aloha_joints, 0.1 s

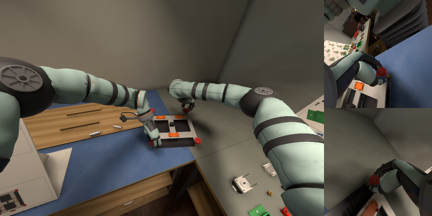R joints 96 50 -89 74 106 -117 164, 629 -283 48, 0 0 -100, 20 -98 0, 25, tips 12 21 104, 20 58 105, 5 58 106. L joints 125 19 -128 74 -21 74 41, 448 -49 48, 0 0 -100, 85 53 0, 24, tips 13 -20 104, 20 -57 105, 5 -57 105. Torso joints 182. Base. Head -12 30. Camera 192 -20 484, 73 -18 -66, -20 -98 4
[2.185, 0.330, -2.227, 1.284, -0.360, 1.293, 0.711, 0.30, 0.013, -0.020, 0.104, 0.020, -0.057, 0.105, 0.005, -0.057, 0.105, 1.673, 0.873, -1.556, 1.300, 1.856, -2.046, 2.856, 0.31, 0.012, 0.021, 0.104, 0.020, 0.058, 0.105, 0.005, 0.058, 0.106, 0.182, 0.000, 0.000, 0.000, -0.211, 0.523]

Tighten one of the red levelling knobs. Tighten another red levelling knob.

[2.187, 0.329, -2.227, 1.285, -0.359, 1.291, 0.713, 0.12, 0.012, -0.031, 0.102, 0.020, -0.053, 0.104, 0.005, -0.053, 0.103, 1.674, 0.873, -1.556, 1.300, 1.858, -2.047, 2.857, 0.12, 0.014, 0.031, 0.102, 0.019, 0.052, 0.104, 0.005, 0.053, 0.104, 0.182, 0.000, 0.000, 0.000, -0.211, 0.523]
